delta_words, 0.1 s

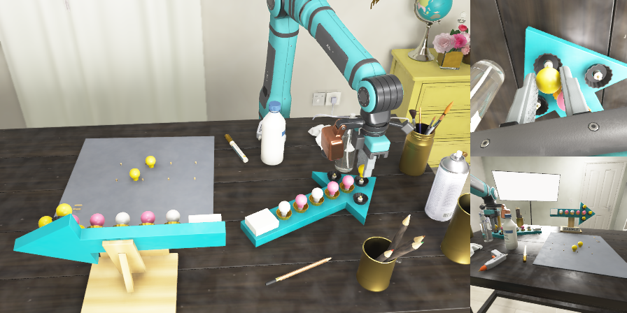R 337 758 954, 0 100 0, 19 0 -98, 27. Camera 834, 0 60 80, 100 0 0

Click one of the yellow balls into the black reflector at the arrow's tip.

R down 9 tipaway 0 close 6
